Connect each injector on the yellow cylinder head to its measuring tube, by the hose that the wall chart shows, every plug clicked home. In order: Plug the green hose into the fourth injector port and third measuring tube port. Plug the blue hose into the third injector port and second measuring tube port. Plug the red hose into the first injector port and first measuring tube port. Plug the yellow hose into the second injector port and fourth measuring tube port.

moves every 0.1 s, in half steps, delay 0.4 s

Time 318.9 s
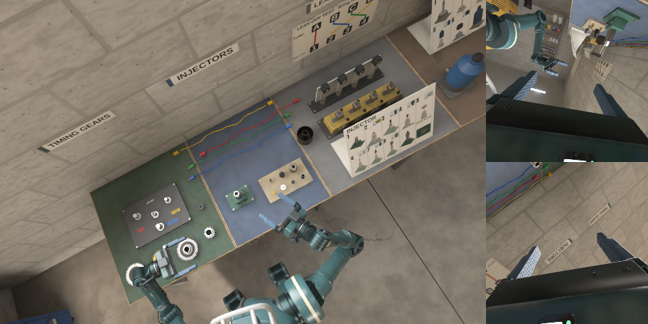C572 R480804304421507561442459430110e561866269 L399826261590507544455509589110e363881192

hold
R500496500 L500496500
R500488500e500488500 L500488500e500488500
R500476500e498476499 L500476500e500476500
R500464500e498466499 L500464500e501464498
R500456500e502454501 L500456500e500456500
R500446500e505444504 L500446500e497450503
R500448500e505444504 L500448500e497450503
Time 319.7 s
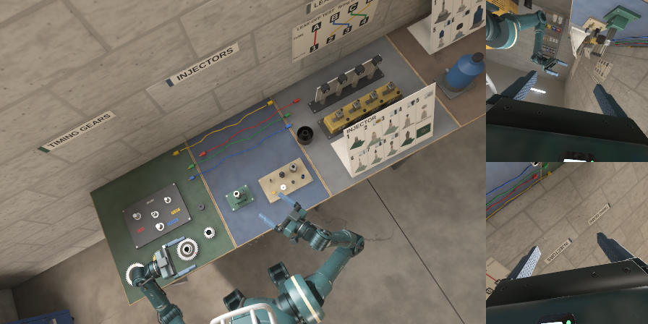C572 R480802304421507561442459430110e561864270 L399824261590507544456509589110e363880192

R500452500e502452501 L500452500e499454502
R500458500e500458500 L500458500e500458500
R500460500e498462499 L500460500e501460498
R500460500e498460499 L500460500e501458498
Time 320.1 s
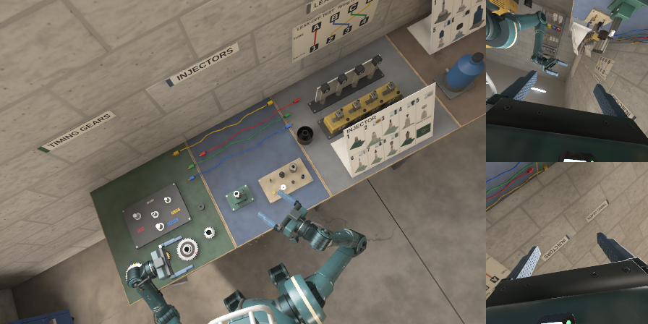C572 R480792304421507561442459430110e561855270 L399814261590507544456509589110e363871192

R500456500e500458500 L500458500e500458500
R500458500e500460500 L500460500e500460500
R500460500e500460500 L500460500e500460500
R500460500e500458500 L500458500e500458500
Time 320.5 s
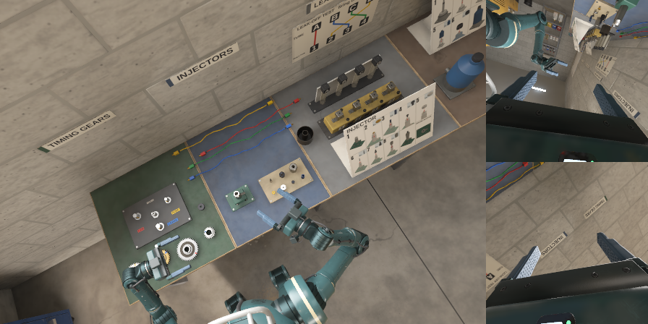C572 R480783304421507561442459430110e562845270 L399805261590507544456509589110e362862192

R500458500e500458500 L500458500e500458500
R500456500e500458500 L500456500e500458500
R500458500e500458500 L500458500e500458500
R500462500e498462499 L500460500e503460499
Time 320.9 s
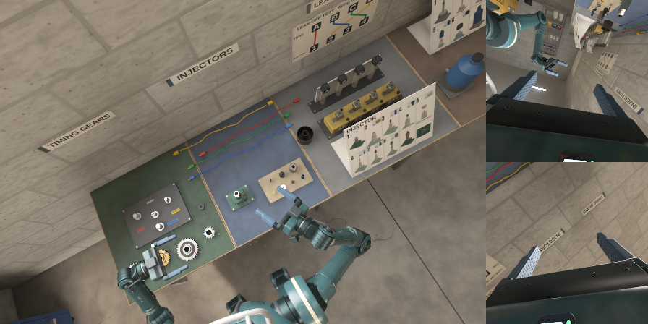C572 R480774304421507561442459430110e562836270 L399797261590507544456509589110e363853192

R500460500e498462499 L500460500e503460499
R500462500e497464497 L500464500e503460497
R500470500e496474494 L500472500e504466495
R500486500e495488496 L500486500e502480494
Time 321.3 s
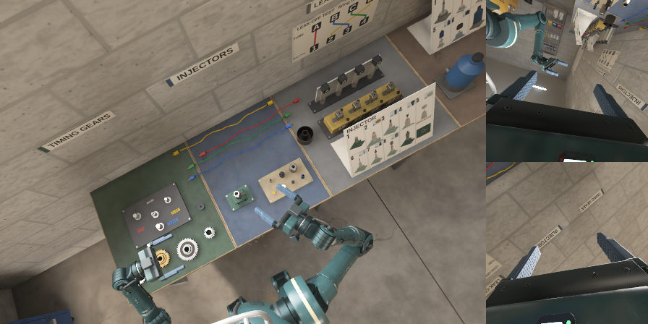C572 R480765304421507561442459430110e562827270 L399788261590507544455509589110e362844193

Le500492500
hold
R500498500
hold
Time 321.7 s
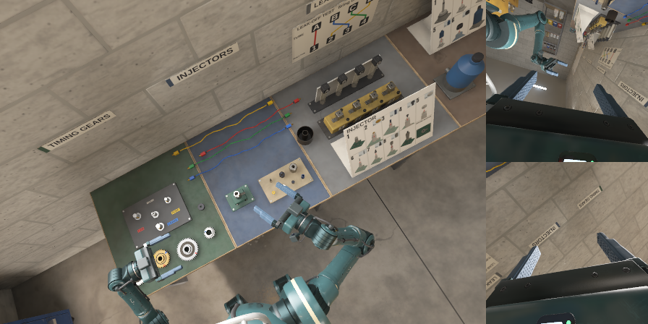C572 R480759304421507561442459430110e561820269 L399781261590507544456509589110e363836192

hold
L500498500 E506506
E524523
E545542
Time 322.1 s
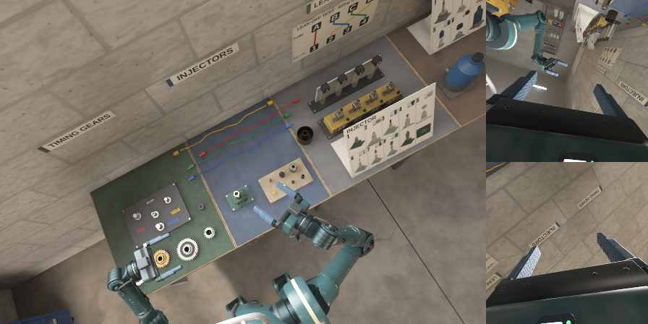C572 R480758304421507561442459430110e561820269 L399781261590507544455509589110e363835192

E554550
E542540
hold
hold
hold
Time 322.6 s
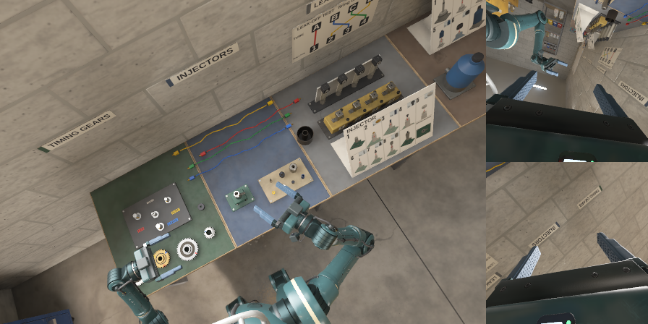C572 R480758304421507561442459430110e561820269 L399781261590507544455509589110e363835192

hold
hold
hold
R495510509494502499481 L501486487500506488483
